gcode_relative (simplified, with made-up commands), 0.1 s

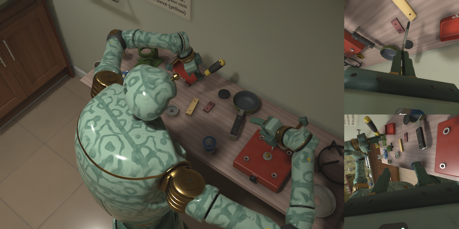R 437 -160 263, 2 82 -57, 33 -55 -77, 56. L 459 208 179, 33 -26 -91, 48 87 -7, 4. Base. Camera -176 -598 1308, 31 51 -81, 83 -56 -4

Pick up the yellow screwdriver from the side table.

T2 G91 G1 X0.3 Y-10.5 Z0.3 A1.1 B-1.0 C-3.6 S0.0
